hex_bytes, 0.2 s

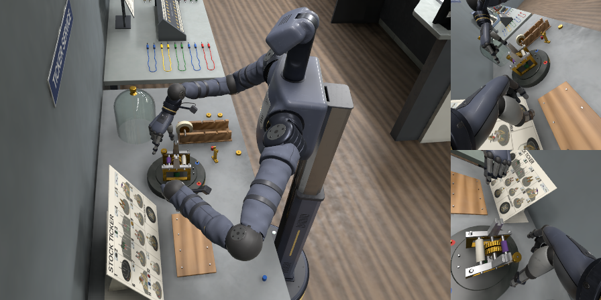R -166 1148 1182, 0 100 -7, -57 -6 -82, 69, tips 15 -10 124, 16 104 124, 6 45 79, -10 41 66, -21 39 60. L -83 1159 893, 0 100 0, 16 0 -99, 15, tips 15 -25 124, 15 -68 126, 6 -43 74, -10 -40 66, -21 -39 60. Base. Camera 1311, 5 70 71, 100 -8 0

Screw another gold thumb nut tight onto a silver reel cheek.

8008008008008008004358008008008008008008017FD7EB800800800800800800800800800800800800D7E800800800800800800800800800800800800800800800800800800
